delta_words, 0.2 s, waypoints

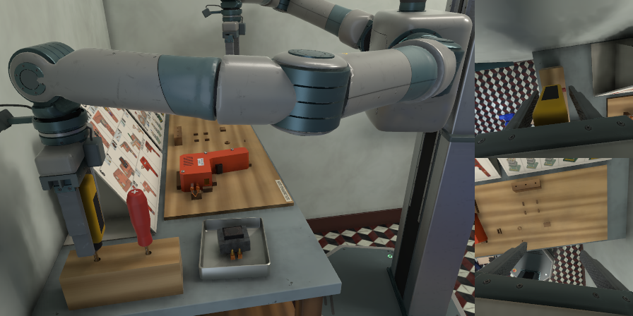R -21 255 1260, 0 100 0, 13 0 99, 128. L -250 347 469, 0 100 0, -16 0 99, 72. Base. Camera 475, -1 43 90, 100 3 0

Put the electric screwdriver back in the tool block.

R right 0 tipaway 0 L left 1 up 12 B500500500
